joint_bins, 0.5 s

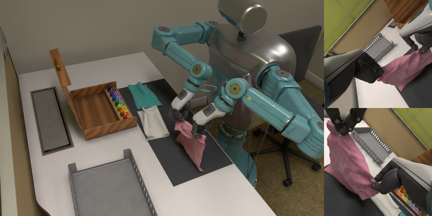R joints 111 -4 -92 100 -116 90 -80, 447 115 169, -7 3 -100, 99 10 -7, 6, tips 15 32 124, 18 46 124, 4 62 124. L joints 107 73 -74 136 77 -84 60, 443 261 226, -7 -3 -100, -100 7 7, 0, tips 12 -46 121, 21 -47 124, 4 -54 124. Torso joints 199. Base. Camera 914 838 955, -35 -67 -65, -91 42 5

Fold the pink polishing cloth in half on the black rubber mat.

116 129 121 123 102 125 128 0 128 128 128 128 128 128 128 128 128 122 127 111 122 100 151 129 0 128 128 128 128 128 128 128 128 128 128 128 128 128
